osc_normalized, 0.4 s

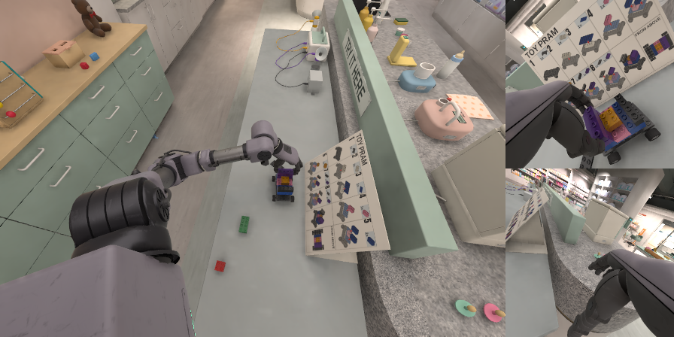R 411 -302 191, 11 24 -96, 94 30 18, 96, tips 15 -12 123, 26 105 124, 5 106 125, -16 106 122, -40 102 103. L 465 394 117, 0 -1 -100, -91 42 0, 58, tips 15 -11 124, 24 -83 126, 5 -83 125, -12 -43 56, -28 -40 51. Base. Head 68 57. Camera 186 65 770, 20 50 -84, 93 -37 0

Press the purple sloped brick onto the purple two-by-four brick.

[0.000, 0.000, 0.000, 0.000, 0.000, 0.000, -1.00, 0.000, 0.000, 0.000, 0.000, 0.000, 0.000, 0.000, 0.000, 0.000, 0.000, 0.000, 0.000, 0.000, 0.000, 0.000, 0.002, -0.008, 0.008, 0.018, 0.010, 0.000, 0.11, 0.000, 0.000, 0.000, 0.000, 0.000, 0.000, 0.000, 0.000, 0.000, 0.000, 0.000, 0.000, 0.000, 0.000, 0.000, 0.000, 0.000, 0.000, 0.000, 0.000]
